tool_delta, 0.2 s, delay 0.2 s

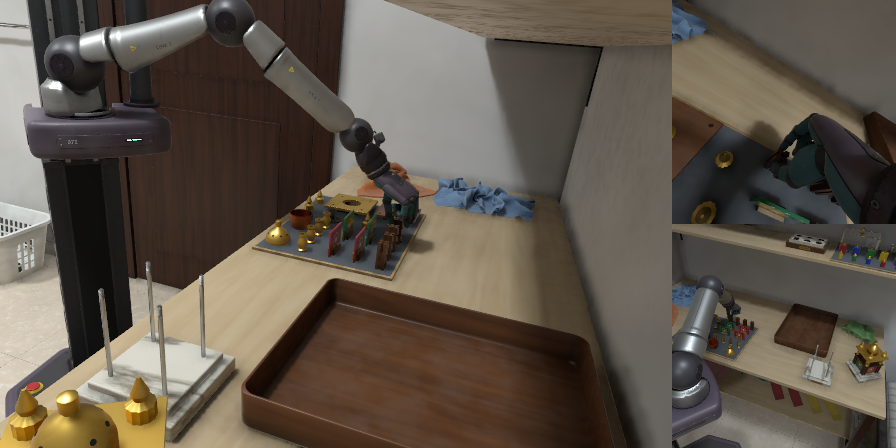R 186 407 1080, 6 99 16, 94 0 -34, 11, tips 15 29 125, 15 66 125, 6 43 74, -10 40 66, -21 39 59. Camera 472, 3 37 93, 100 -8 0

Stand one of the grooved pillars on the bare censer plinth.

R500500500500500500493t500504500i500494500m500500500r500500500l500500500
